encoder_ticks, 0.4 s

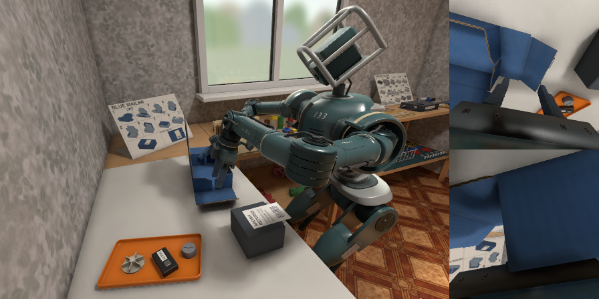R joints 75 61 -90 126 19 -62 80, 526 -215 51, 85 7 -53, -8 100 0, 2. L joints 100 32 -92 107 81 -86 80, 481 91 102, 32 0 -95, -8 100 -3, 60. Torso joints 248. Base. Camera 536 751 495, -12 -91 -40, -99 14 -3
2898,2747,1022,3481,2264,1344,2956,2,3183,2409,1006,3262,2974,1066,2962,60,248,0,0,2048

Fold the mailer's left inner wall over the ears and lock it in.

2895,2738,1014,3461,2287,1355,2945,0,3106,2548,961,3366,2823,1218,2987,60,248,0,0,2048
